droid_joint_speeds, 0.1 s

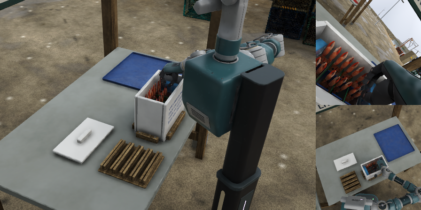R joints 60 68 -84 127 23 -45 52, 494 -155 198, 27 -1 -96, 85 47 23, 13, tips 15 33 125, 24 60 125, 6 61 126, -10 42 58, -22 41 52. Torso joints 733. Base. Camera -558 764 1063, 63 -52 -58, -61 -79 4

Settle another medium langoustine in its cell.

[-0.10, -0.16, 0.04, 0.17, -0.09, -0.15, 0.18, 0.87, 0.000, 0.000, 0.000, 0.000, 0.000, 0.000, 0.000, 0.000, 0.000, 0.000, 0.000, 0.000, 0.009, -0.010, 0.012, 0.000, 0.000, 0.000, 0.00]
